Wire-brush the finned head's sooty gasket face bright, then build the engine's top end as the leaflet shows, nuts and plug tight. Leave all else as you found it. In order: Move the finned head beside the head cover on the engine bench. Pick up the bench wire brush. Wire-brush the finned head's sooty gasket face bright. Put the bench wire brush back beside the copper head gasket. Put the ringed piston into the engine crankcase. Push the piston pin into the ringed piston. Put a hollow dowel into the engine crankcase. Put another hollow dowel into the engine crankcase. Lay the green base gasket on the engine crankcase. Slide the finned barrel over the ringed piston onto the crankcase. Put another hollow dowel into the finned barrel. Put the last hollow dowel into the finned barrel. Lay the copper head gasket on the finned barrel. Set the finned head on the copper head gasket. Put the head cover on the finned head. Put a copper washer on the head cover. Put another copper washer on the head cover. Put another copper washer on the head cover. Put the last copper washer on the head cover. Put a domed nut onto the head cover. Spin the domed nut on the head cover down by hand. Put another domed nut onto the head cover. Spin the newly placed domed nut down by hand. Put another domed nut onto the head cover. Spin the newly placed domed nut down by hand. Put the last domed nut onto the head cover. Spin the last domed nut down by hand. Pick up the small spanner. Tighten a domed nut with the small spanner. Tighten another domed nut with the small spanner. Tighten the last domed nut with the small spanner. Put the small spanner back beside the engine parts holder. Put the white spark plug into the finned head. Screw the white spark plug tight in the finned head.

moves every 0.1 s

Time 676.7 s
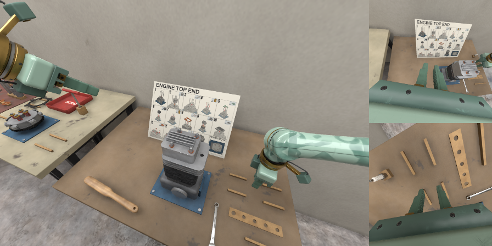C541 R566624311499600497453497412031e623544274 L442540330540570558582500443016e368534259 E500541

R526496517501476499500
R526496517501475499500
R526497516500475499500
R526497517500476499500
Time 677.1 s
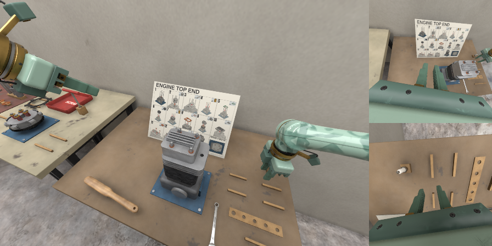C541 R577622318500600498487498401031e625544270 L442540330540570558582500443016e368534259 E500541

R526497517501476499500
R525496516501476500500
R523496515501478500500
R520497513500481499500
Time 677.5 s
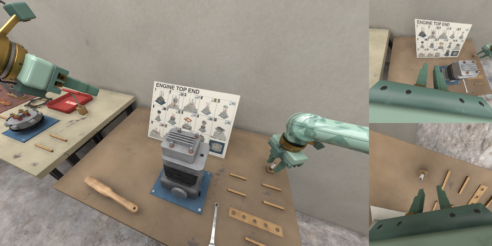C541 R587621325500600499517499401031e626544269 L442540330540570558582500443016e368534259 E500541

R516498510500485499500
R512499507501489500500
R508499505501492500500
R506499504500494500500
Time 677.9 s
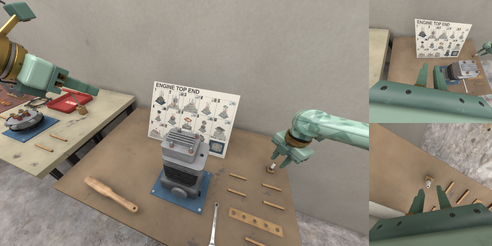C541 R593621329500600499538499407031e626544269 L442540330540570558582500443016e368534259 E500541

R503499503500496500500
R502499501
R501499500500499499500
R501499500
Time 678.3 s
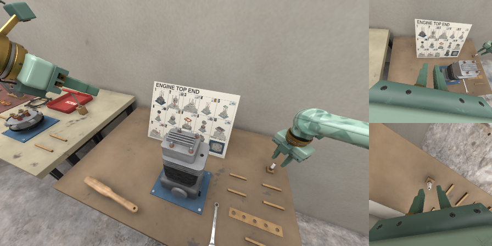C541 R594621330500600499541499409031e626545269 L442540330540570558582500443016e368534259 E500541

hold
hold
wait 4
R498499502502500501500
R496497506504500502500
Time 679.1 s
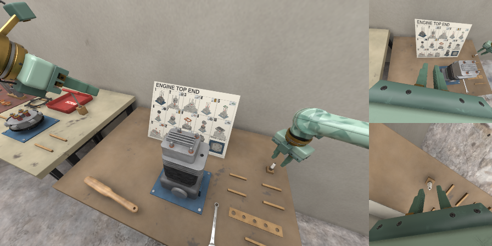C541 R594621330500600500541500409031e626545269 L442540330540570558582500443016e368534259 E500541

R493494511506500502500
R490492516509500503500e500496501
R485489521511500505500
R482485525514500506500
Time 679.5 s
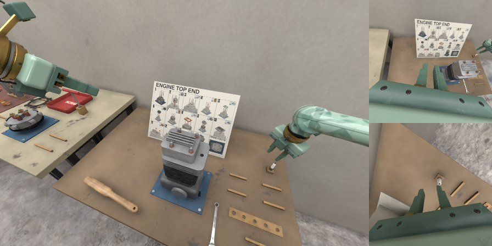C541 R591618335497599510541510409031e626543269 L442540330540570558582500443016e368534259 E500541

R479480529517499507500
R475475532519499508500
R471469534521498510500e500496500
R467461535524496511500e500495500
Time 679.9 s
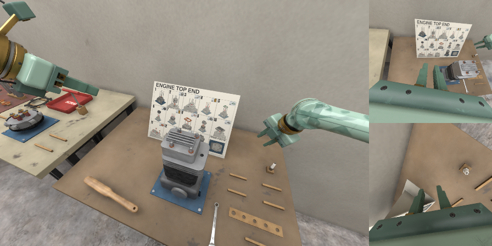C541 R579608350484592537539540417031e626543270 L442540330540570558582500443016e368534259 E500541

R464452536527495513500e500496500
R461443535529494514500e500498500
R460432532531492514500e501498499
R460422526534491514500e501498499
